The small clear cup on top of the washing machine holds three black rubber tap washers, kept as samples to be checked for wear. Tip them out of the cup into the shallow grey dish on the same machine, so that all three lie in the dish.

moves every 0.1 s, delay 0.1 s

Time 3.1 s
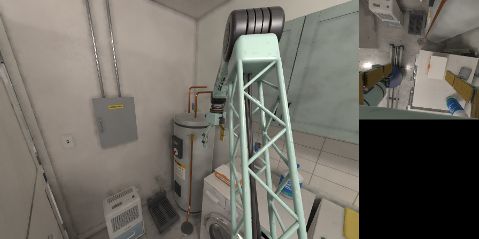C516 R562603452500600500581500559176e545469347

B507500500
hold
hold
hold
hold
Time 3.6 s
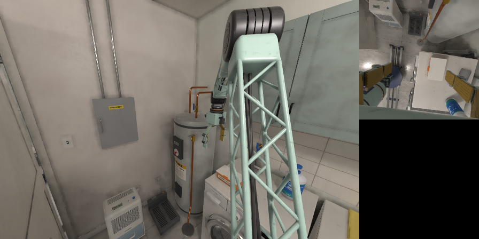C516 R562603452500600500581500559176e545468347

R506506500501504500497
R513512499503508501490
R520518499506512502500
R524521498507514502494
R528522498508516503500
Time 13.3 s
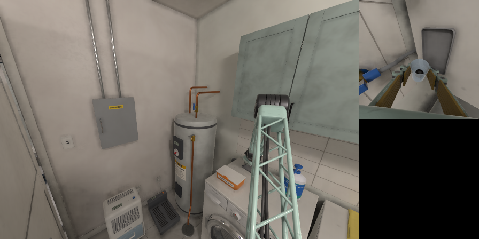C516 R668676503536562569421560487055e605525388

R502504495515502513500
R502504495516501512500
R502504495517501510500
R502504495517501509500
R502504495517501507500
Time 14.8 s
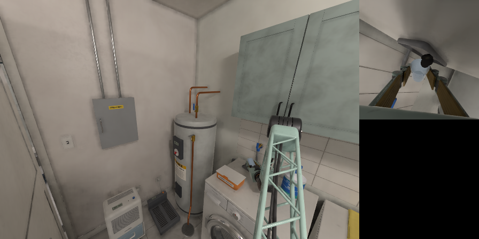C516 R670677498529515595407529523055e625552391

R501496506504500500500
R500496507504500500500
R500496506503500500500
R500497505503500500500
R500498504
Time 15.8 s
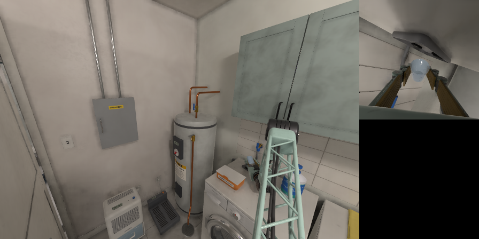C516 R670675502528507596407527525055e625556393

R498498495493497493500
R497496491490495490500
R496496490487494488500
R496495490486494487500
R495496490486494487500
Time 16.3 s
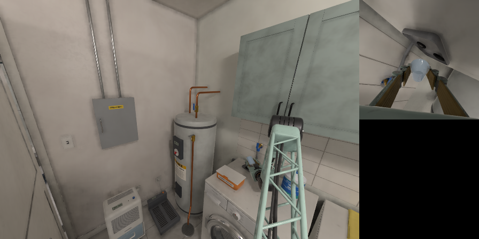C516 R669673498524517596412545514055e625545387

R495496489486493487500
R496496490486493487500
R496497490486494487500
R495497489487494487500
R495497489487495487500
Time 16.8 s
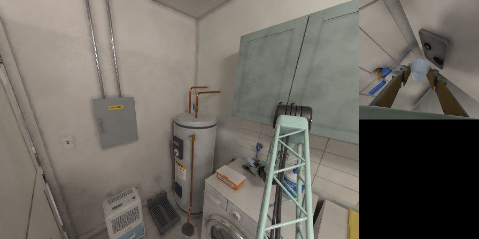C516 R666672493520534592426567491055e622532381

R495497490486495487500
R495497490486495487500
R495497489486495487500
R495497489486494487500
R495498490486494487500
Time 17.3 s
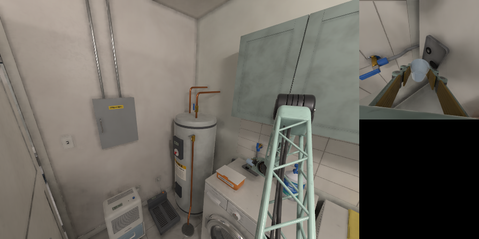C516 R663670487521549585447578468055e615520377

R495498490486495487500
R495499489486495487500
R495499489486495487500
R495499489487495486500
R494499490487495486500
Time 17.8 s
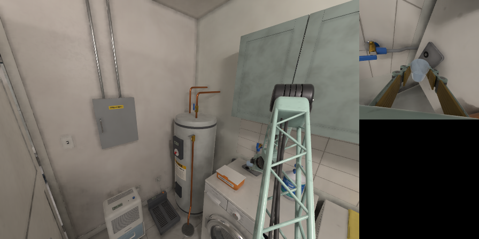C516 R661670481526562574472578444055e607511375

R494500489487496486500
R495501490486496486500
R495500490486496486500
R495501489487496487500
R495502490488496487500
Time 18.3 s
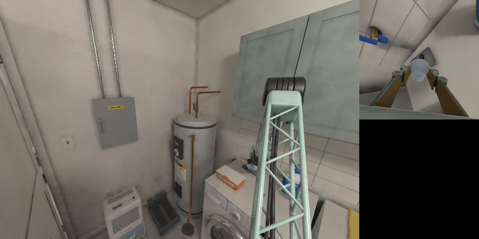C516 R658669475536570562497567426055e597506376

R496502490488496487500
R496502490488496487500
R496503490487496487500
R496504490487496486500
R496504490487496485500
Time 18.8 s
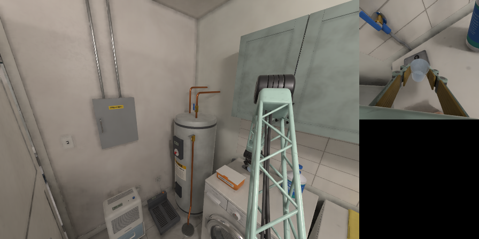C516 R655671470546573551519548414055e589505379

R497505490487496485500
R497506490487496485500
R497507490487495485500
R497509490487495485500
R497512490487496485500
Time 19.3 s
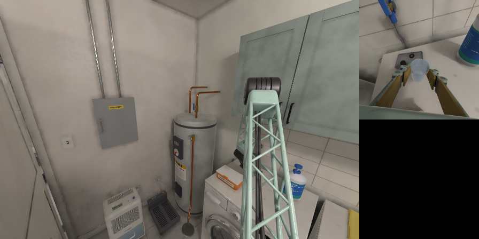C516 R653673465560569540538520410055e582508386

R497516491489497487500
R497519492492498491500
R498519494496499495500
R499514497
R500509499
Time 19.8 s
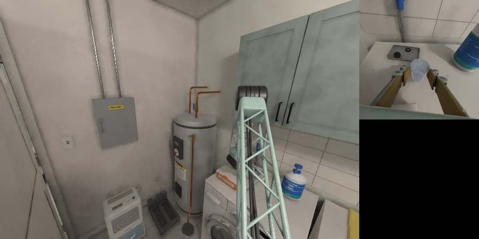C516 R652682461569564534544500410055e580517394

hold
hold
R500502500499500501529
hold
R501502500500500500500
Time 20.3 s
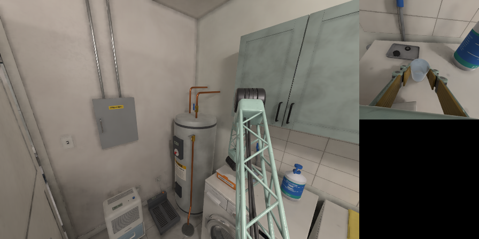C516 R651683461569564534544500410057e579518395

hold
hold
hold
R500500500500500500516
R496495498
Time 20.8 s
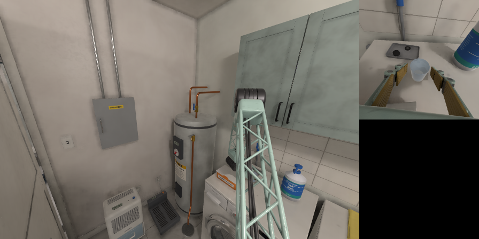C516 R652683461569564534544500410087e580518395

R489486495
R482475491
R478466489
R478460489
R479457489
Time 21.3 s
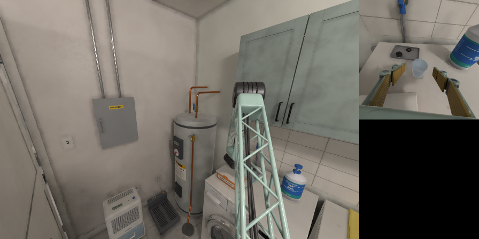C516 R644672457569564535545500411100e571505387

R480457490
R481457491
R484460493
R488467495
R493479496
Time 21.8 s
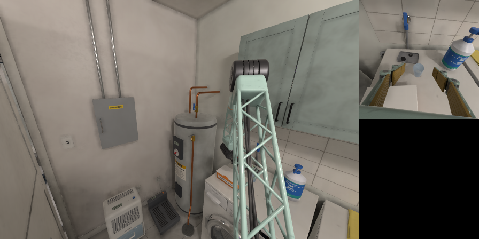C516 R634649452569564535545500411100e561488372

hold
R500499500
hold
hold
hold
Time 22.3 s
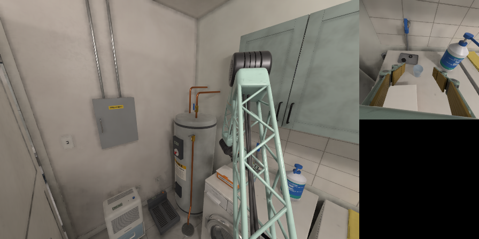C516 R633645451569564534544500410100e560486371

hold
hold
hold
hold
hold
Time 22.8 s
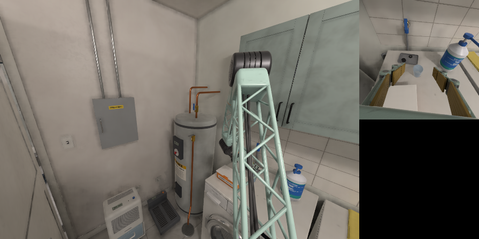C516 R633646451569564534544500410100e560486371

hold
hold
hold
hold
hold
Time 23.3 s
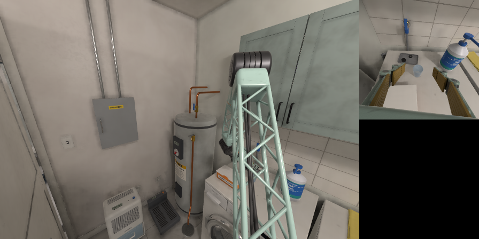C516 R633646451569564534544500410100e560486371

done
